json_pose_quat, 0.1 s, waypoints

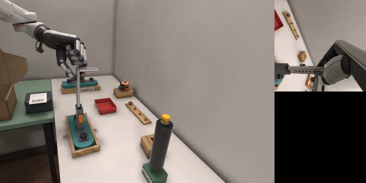R 520 57 279, -13 -72 -68, 94 -31 15, 0, tips 21 50 177, 23 76 179, 9 64 89, -14 61 79, -31 59 72. Base. Camera 252 -506 494, 68 62 -40, 70 -71 10
{"arm": {"position": [0.520, 0.057, 0.279], "rotation": [0.286, 0.760, 0.513, -0.278], "gripper": 0.000, "thumb": [0.021, 0.050, 0.177], "index": [0.023, 0.076, 0.179], "middle": [0.009, 0.064, 0.089], "ring": [-0.014, 0.061, 0.079], "little": [-0.031, 0.059, 0.072]}, "base": [0.000, 0.000, 0.000]}

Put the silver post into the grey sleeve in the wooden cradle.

{"arm": {"position": [0.520, 0.054, 0.273], "rotation": [0.295, 0.761, 0.510, -0.272], "thumb": [0.024, 0.066, 0.172], "index": [0.026, 0.060, 0.174], "middle": [0.009, 0.063, 0.089], "ring": [-0.014, 0.060, 0.080], "little": [-0.030, 0.058, 0.073]}}
